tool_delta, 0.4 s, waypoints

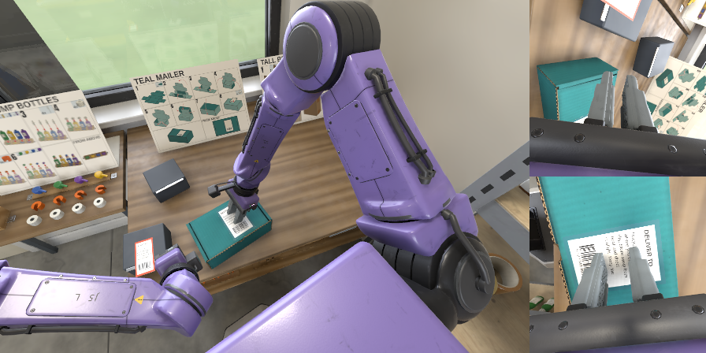R -92 641 313, -29 94 -19, -57 -1 82, 28. L -215 557 166, -41 70 58, -40 -71 58, 14. Base. Head -32 54. Camera 742, 0 81 58, 100 0 0

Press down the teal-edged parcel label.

R503500494500500501558 L500500500501501499500 B500500500 E501500
